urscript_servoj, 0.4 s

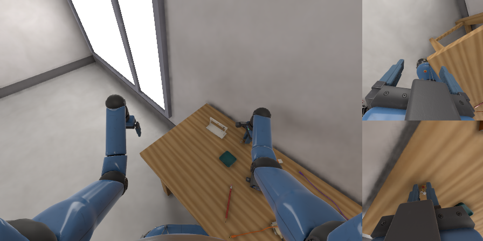R joints 18 36 52 0 -88 69, 612 -390 26, 0 0 -100, -100 -6 0, 21. L joints 7 27 88 0 -115 -7, 576 274 140, 0 0 -100, 0 -100 0, 94. Torso joints 705. Base. Camera 107 0 826, 63 0 -78, 0 -100 0
servoj([0.3173, 0.6332, 0.8999, 0.0011, -1.5355, 1.1957]) # right
rq_move(198) # right
servoj([0.1179, 0.4669, 1.5441, -0.0001, -2.0103, -0.1178]) # left
rq_move(0) # left
set_torso([0.705])
set_base([0.000, 0.000, 0.0000])

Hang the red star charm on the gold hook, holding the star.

servoj([0.3162, 0.6345, 0.8904, 0.0011, -1.5258, 1.2033]) # right
set_base([0.000, 0.000, 0.0002])
